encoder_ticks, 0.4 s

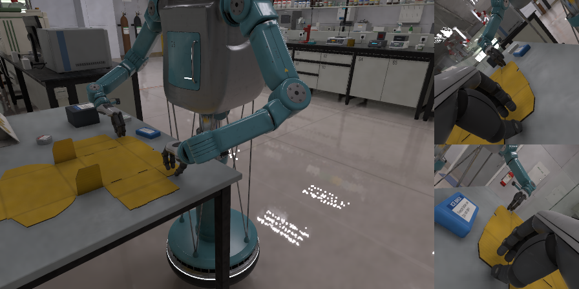R joints 7 47 -31 91 110 -61 -97, 313 -199 821, 0 40 -92, 0 92 40, 16, tips 15 32 124, 21 62 126, 4 62 125. L joints 3 39 -18 90 100 -72 -94, 314 199 822, -1 -40 -92, 0 92 -40, 16, tips 15 -31 125, 21 -62 126, 4 -62 125. Torso joints 383. Base. Camera 720 873 1247, -60 -69 -41, -75 66 -1
2133,2587,1690,3081,3298,1351,948,16,15,32,124,21,62,126,4,62,125,2082,2489,1840,3073,3181,1232,979,16,15,-31,125,21,-62,126,4,-62,125,383,0,0,2048

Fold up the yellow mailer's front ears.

2139,2572,1677,3086,3278,1364,965,16,16,31,124,21,62,126,4,62,126,2087,2475,1826,3080,3163,1245,994,16,15,-31,125,21,-62,126,4,-62,126,383,0,0,2048
